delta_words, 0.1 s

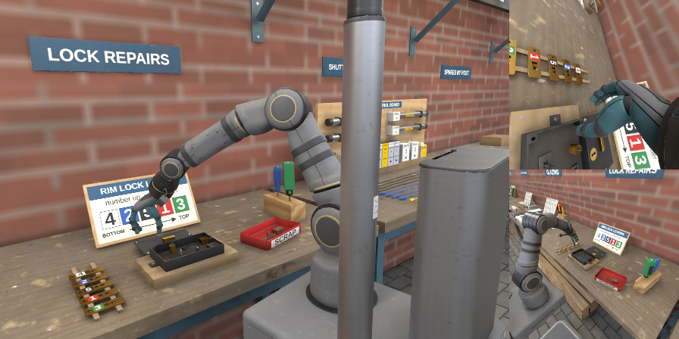R -297 340 887, 4 98 17, -97 0 23, 49, tips 12 8 105, 20 70 106, 6 70 105. Base. Camera 1352, -1 20 98, 100 3 0

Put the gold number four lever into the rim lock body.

R right 5 up 2 away 3 tipaway 0 open 1t500500500i500500500m500500500 B504516478
